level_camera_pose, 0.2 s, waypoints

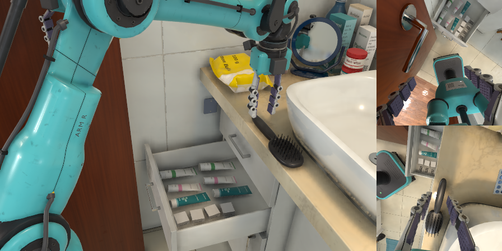R 194 449 727, 0 100 0, 95 0 30, 42. L -281 315 762, 0 100 0, 88 0 -48, 116. Camera 1349, 0 57 82, 100 0 0
R548612432500600500595500530042 L430579440500600500588500452116

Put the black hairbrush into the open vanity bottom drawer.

R549613432500600500596500530042 L430579441500600500588500452116
